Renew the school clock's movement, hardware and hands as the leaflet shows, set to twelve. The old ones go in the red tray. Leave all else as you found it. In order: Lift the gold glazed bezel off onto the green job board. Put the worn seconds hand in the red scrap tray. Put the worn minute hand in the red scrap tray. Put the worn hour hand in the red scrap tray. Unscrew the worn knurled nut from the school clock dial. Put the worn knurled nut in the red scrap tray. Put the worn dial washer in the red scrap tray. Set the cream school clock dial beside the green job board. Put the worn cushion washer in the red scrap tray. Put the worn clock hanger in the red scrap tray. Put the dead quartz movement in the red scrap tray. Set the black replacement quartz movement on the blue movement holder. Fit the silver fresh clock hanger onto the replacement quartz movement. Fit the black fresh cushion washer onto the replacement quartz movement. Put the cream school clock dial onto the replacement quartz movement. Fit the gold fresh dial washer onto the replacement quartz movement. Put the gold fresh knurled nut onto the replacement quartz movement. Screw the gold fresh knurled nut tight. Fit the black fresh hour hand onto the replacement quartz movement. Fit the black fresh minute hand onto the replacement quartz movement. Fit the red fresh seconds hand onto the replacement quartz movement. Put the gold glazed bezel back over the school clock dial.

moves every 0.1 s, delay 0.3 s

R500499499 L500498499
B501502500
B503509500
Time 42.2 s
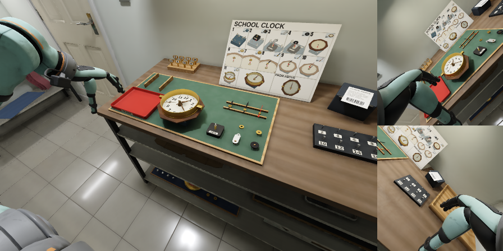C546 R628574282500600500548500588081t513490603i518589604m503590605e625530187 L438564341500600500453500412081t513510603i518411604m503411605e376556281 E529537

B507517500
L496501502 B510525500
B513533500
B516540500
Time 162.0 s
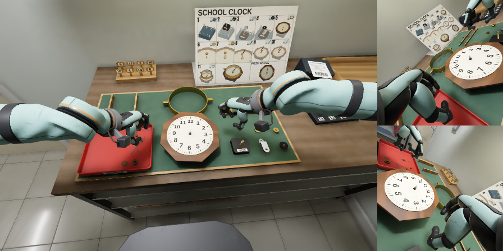C555 R532602326489599493439499579018t514519590i514561591m505536562e619546282 L469604316521597494477499403018t513482591i514439591m505464562e384548274 E495546

R496507496496521504500 L503511500
R497505497497514503500
R499502498499508501500 L499500499
hold
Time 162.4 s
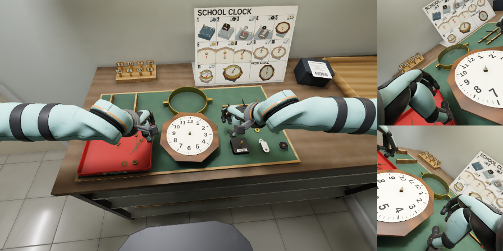C555 R531608324478597493480503598018t514519590i514561591m505536562e617553284 L475608320526596497507495400018t514482591i514439591m505464562e392554282 E495546

hold
R499498495500505500500 L500498503500505500500
R499499491500510500500 L501499506500510500500
R498508492500508500500 L501508505500508500500
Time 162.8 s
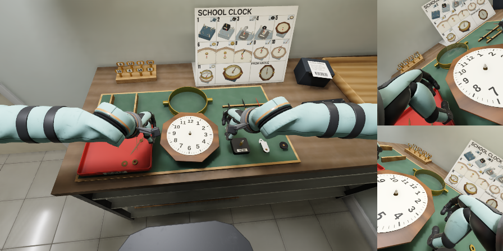C555 R530609323475596493493505600018t514519590i514561591m505536562e615556286 L475610320526596497507495400018t513482591i514439591m505464562e393555282 E495546

R498518495 L501518503
R496518497 L504518501
R494513498 L507512499
R494506499 L506506499e506503504
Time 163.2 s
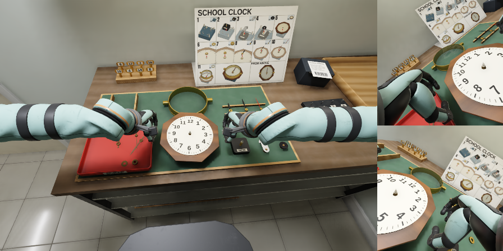C555 R530611321474596496503505600018t514519590i514561591m505536562e614558287 L475611322525597494497495400018t513482591i514439591m505464562e392556281 E495546

R494501499 L505501498
R495499499 L504498498
R496498499 L504498499
R497498499t501499500
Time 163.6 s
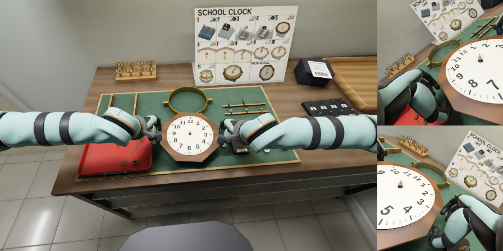C555 R528618321474596496503505600018t514519590i514561591m505536562e612563288 L478618323525597494496495400018t513482591i514439591m505464562e394560282 E495546

R497498499 L502498499t502501500
R498495499 L502495498i500500501
R498491499 L502491498
R498486499t503499500 L502487498t503500500
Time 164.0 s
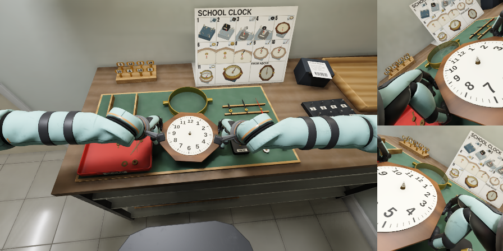C555 R526618321474596496504505600018t512518590i514561591m505536562e610564289 L479618323525597494497495400018t512482591i514439591m505464562e395560283 E495546

R498483499 L502483498
R498482499t503500501 L501482499t504500500
R498483498 L501484499
R498489498t503500501 L502489498
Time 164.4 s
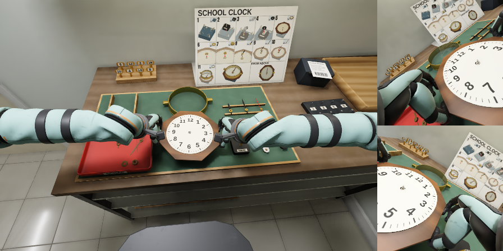C555 R526615321474596496504505600018t512518590i514561591m505536562e611563289 L479615322526596494497495400018t512482591i514439592m505464562e395558283 E495546

Rt503500500 Lt504500499i500500499
R499498499i500499501
hold
Rt503500500 Lt503500500
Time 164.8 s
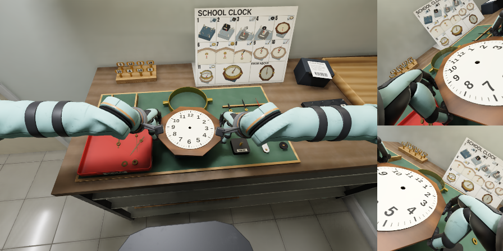C555 R526609321474596496504505600019t513518591i514561591m505536562e611559290 L479609322526596494497495400018t513482591i514439592m505464562e395555284 E495546

Ri500499500
R495498500 L499498500
R491498503i500499499 L494498503
R485498507t503501500 L488498506t503501501
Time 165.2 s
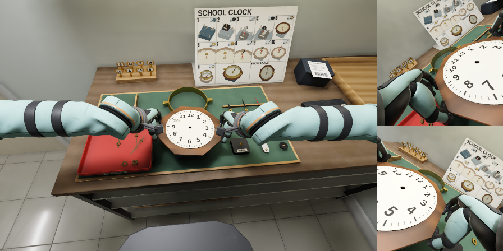C555 R526609321474596496504505600019t514518591i514561592m505536562e611559289 L479609322526596494497495400018t514482590i514439591m505464562e395554284 E495546

R478498512501499500500 L481498509501499500500
R472498516501498500500 L475498512501498500500
R467498518501498500500 L471498515501498500500
R464497519502498500500e466504521 L468497516501498500500t503500500i500500501
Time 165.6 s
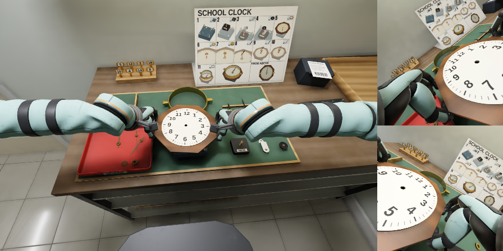C555 R522609324474596496503505600018t514517591i514560592m505536562e608560292 L475609325526596494497495400018t514482590i514439591m505464562e392554282 E495546

R464497520502498500500 L467497516501497500500
R464498520502497500500 L468498517
R464498521 L468498517502498501500
R464497521502498500500 L468497517502497501500
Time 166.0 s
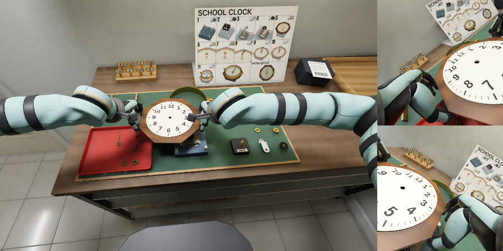C555 R508609332474597496500504600018t514518591i514560592m505536562e596562300 L461609332526596496500496400019t514482591i514439592m505464562e386552275 E495546

R464497520502497501500 L468497517t502500500
R464498520 L468498517501498500500e495494493
R464500520502498501500t503501499i500500499 L468501517502497500500e496496494
R465503520502498500500t504501499 L469504517t502499500i500500499
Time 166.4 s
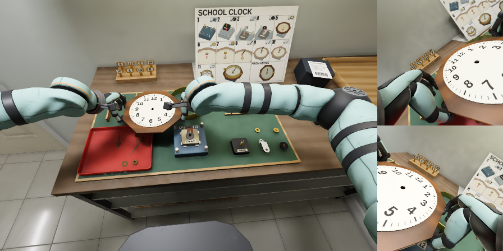C555 R493609342475597497496502600018t514518591i514561592m505536562e581564306 L446609340526597499504498400019t514482591i514439592m505464562e381549269 E495546

R466508519502498500500 L470508516501498501500
R468512518502498501500 L471511516
R470515516i500500501 L474515515501499500500i500501500
R473516514502499501500t503501500 L477516513501498500500
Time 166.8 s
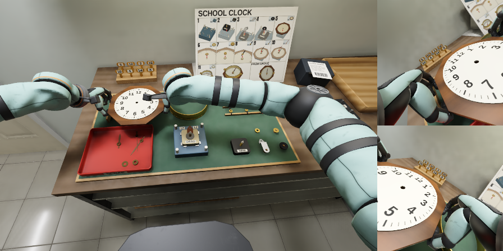C555 R478611351475597497493501600018t514518590i514561591m505536562e566565309 L431611348526597501507500400019t514482591i514439592m505464562e379548266 E495546

R477514512 L482514510
R483511508 L487512508501499501500
R490509504501499500500 L493509505
R495508501i500499500 L499508501
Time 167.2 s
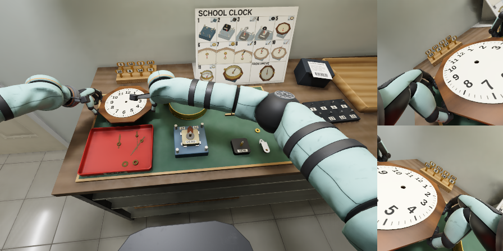C555 R467618358474597497491500600018t514518590i514561591m505536562e551568307 L420617354526596502509500400018t514482591i514439591m505464562e379551266 E495546

R498507499t503500501 L502508500t502500499
R501505499 L500505500
R506502499 L495501499t502501499
R510496499 L492497498i500501500
